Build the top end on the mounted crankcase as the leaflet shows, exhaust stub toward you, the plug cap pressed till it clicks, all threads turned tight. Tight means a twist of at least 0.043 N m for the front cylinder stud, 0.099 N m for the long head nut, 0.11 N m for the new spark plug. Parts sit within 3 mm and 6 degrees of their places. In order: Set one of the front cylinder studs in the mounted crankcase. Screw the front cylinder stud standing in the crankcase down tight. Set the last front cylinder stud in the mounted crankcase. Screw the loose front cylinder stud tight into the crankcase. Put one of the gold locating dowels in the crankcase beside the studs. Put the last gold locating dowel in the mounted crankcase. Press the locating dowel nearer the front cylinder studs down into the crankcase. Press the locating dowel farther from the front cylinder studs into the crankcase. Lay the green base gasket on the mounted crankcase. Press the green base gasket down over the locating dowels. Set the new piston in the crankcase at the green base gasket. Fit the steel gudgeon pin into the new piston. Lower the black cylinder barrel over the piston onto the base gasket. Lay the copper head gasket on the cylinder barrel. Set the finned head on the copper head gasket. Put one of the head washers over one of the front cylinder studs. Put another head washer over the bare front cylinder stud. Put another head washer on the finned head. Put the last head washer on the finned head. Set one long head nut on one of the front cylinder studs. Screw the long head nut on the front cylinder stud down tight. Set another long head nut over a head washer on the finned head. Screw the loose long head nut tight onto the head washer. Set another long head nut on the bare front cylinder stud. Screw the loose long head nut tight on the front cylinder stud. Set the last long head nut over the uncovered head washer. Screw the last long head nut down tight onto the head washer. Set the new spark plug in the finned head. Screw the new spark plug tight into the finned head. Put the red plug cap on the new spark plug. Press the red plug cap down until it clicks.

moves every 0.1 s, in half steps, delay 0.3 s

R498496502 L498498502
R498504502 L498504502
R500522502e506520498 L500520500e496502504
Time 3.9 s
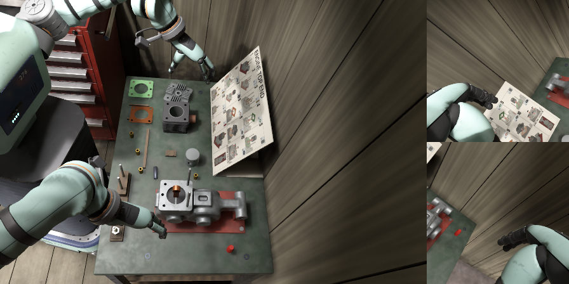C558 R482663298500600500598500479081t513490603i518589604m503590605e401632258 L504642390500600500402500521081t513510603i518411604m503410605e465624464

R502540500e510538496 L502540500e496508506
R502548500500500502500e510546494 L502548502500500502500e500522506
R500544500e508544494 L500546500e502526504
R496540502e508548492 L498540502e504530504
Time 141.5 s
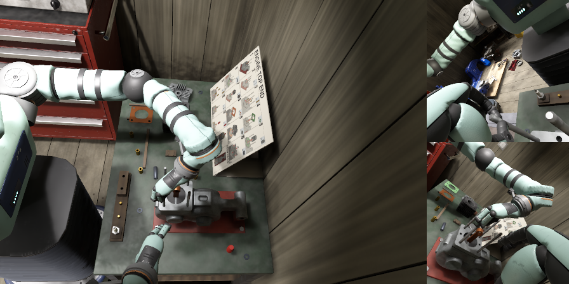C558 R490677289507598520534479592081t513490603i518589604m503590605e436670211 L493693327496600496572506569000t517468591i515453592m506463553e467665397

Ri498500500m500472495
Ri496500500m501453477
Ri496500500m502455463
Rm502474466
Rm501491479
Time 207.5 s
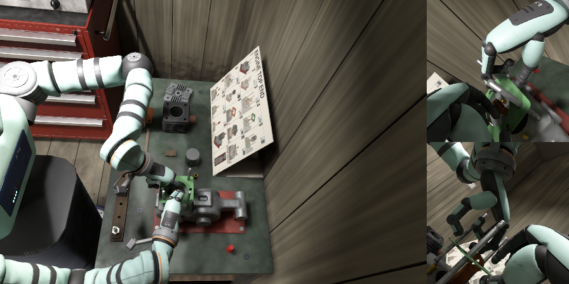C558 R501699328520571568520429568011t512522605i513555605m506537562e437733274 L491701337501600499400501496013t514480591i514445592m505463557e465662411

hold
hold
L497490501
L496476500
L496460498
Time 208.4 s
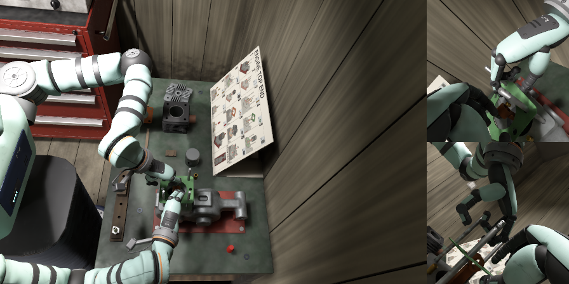C558 R501699328520571568520429568011t513522605i513555605m506537562e437733274 L491694336501600499400501496016t514481591i514441591m505463562e464657411

R498524499e488506486 L498444499
R498524499e490506489 L498458499
R497522501e491506490 L497478501
R497518501e492506488
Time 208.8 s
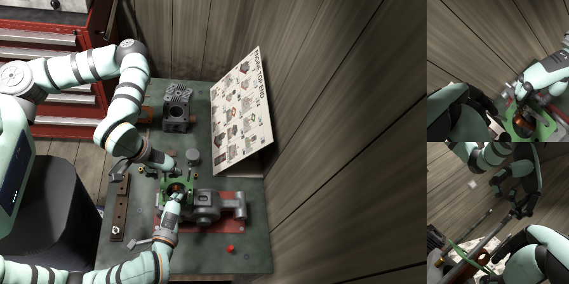C558 R501703328520571568520429568011t513523605i513555605m506537562e435734272 L491681336501600499400501496016t514481591i514441591m505463562e463649410

R498514499e495502487 L497498501
R498510495e496500483
R498504490e501498478
R497500481e503496468
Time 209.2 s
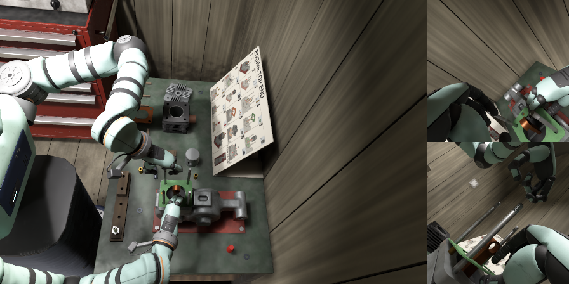C558 R501708328520571568520429568011t513523605i513555605m506537562e433736269 L491679337501600499400501496016t514481591i514441591m505463562e462647410

R499494471e503492462
R501488463
R500480461
R498482469
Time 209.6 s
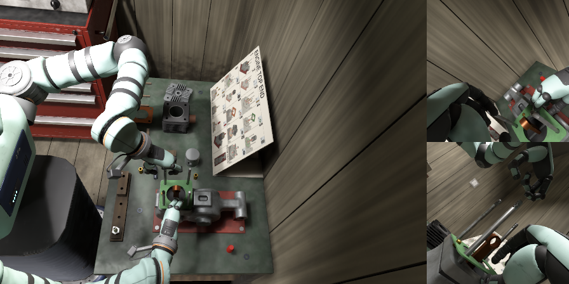C558 R501709324520571568520429568010t513523605i513555605m506537562e433735262 L491679337501600499400501496016t514481591i514441591m505463562e462647410

R497490486
hold
hold
hold
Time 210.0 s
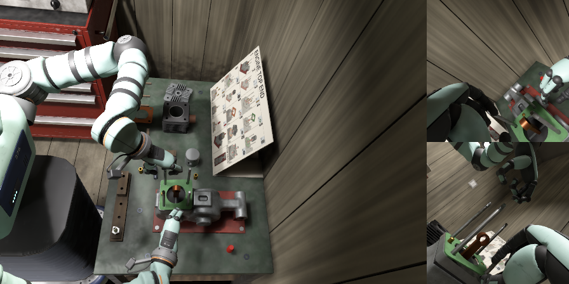C558 R502706317520571568520429568010t513523605i513555605m506537562e433733257 L491679336501600499400501496016t514481591i514441591m505463562e462647410

R497496501
R498482495 L497496516499512497500
R499454482 L494494545498534495500
R501430478497504503500e533466473 L490494574494554493500
R505410483493512506500e546452470 L489494591493564491500
R513412499486526513500t500494500i500506500e552442470 L490494598494568489500
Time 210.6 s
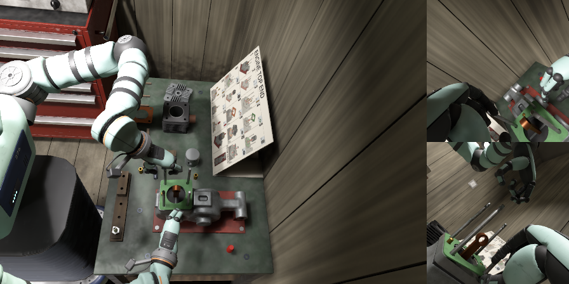C558 R501703316520571568520429568010t513523605i513555605m506537562e435731254 L491679339502600498400502503016t514481591i514441591m505463562e461652417

R521428522478544521500t500489500i500511500e561432481 L490494598494570489500e434600591
R525444537474554526500t500484500i500516500e566420494 L491494596494572489500e433590574
R527452542471556527500t500482500i500518500e572406509 L493494597496572489500e438576554
R528454545471558527500t500483500i500517500e576390526 L494492589496564489500e453556534
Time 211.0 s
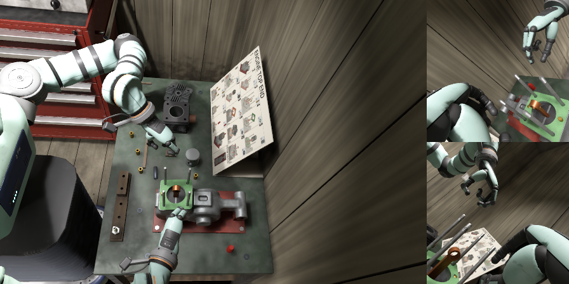C558 R504687314523578558536438570014t513521605i513558605m506537562e446719248 L489678358507599491414510550016t514481591i514441591m505463562e450673440

R530456546471558527500e570380544 L493494576495554491500e468540519
R531458544471558527500e563374562 L494496550495538496500e483522508
R531460544471558527500 L496496520498518499500
R530470541472558529500
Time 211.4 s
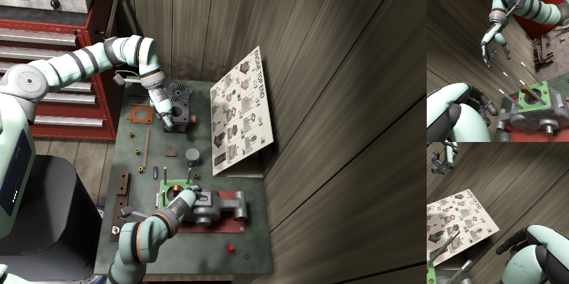C558 R511677322524593529574463557044t513501605i513579605m506537562e462695253 L488677378510598483450519584016t514481591i514441591m505463562e438686449

R527486538474558530500
R520516528478556530500 L497496497500500500500
R513556516485552530500
R506588507490546528500
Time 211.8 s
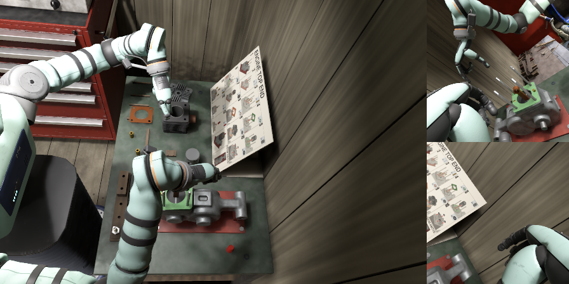C558 R518671331508600501597492523049t513497605i513582605m506537562e470668270 L487677383509598481461521590016t514481591i514441591m505463562e437687450

R503606499497538523500e499538532
R499610497499528517500
R497608497502518512500
R496588494502510505500
